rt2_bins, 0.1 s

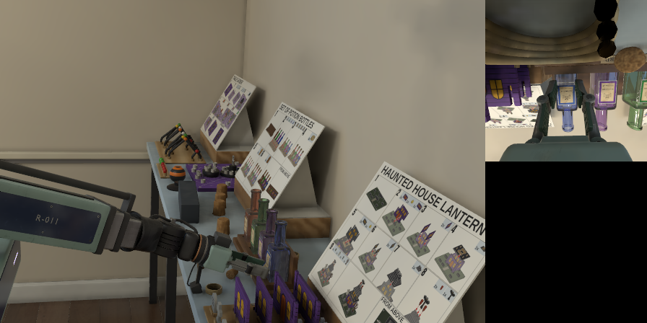R 659 251 854, 94 0 -34, 0 100 0, 32. Base. Camera 315 -989 1429, 22 94 -25, 98 -21 5

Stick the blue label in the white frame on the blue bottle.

0 128 128 128 128 128 128 131 128 128 128
